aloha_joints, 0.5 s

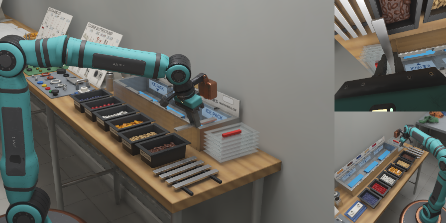R joints -27 -3 104 11 63 -37, 599 320 129, 17 29 -94, -87 50 -1, 19. Camera 1153 -1058 782, -40 83 -38, 90 43 -1
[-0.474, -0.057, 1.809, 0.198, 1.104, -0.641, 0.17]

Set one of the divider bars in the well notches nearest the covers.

[-0.702, -0.011, 1.763, 0.127, 1.058, -0.383, 0.09]
